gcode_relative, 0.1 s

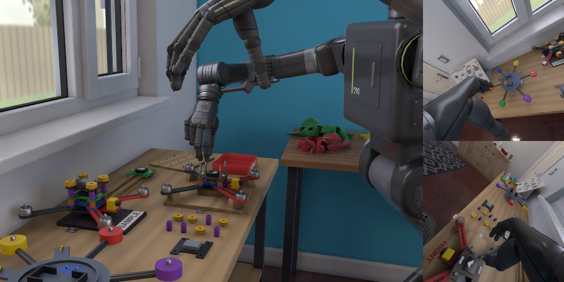R 429 -137 893, 1 0 -100, 34 94 1, 39, tips 15 20 125, 24 74 126, 6 73 125, -10 40 66, -22 39 60. L 449 386 1136, 0 0 -100, -100 0 0, 96, tips 15 12 123, 21 -106 124, 4 -106 125, -13 -107 122, -28 -104 102. Camera 509 978 1194, -8 -97 -23, -100 8 2

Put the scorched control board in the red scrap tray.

T1 G91 G1 X-3.9 Y-8.8 Z-6.6
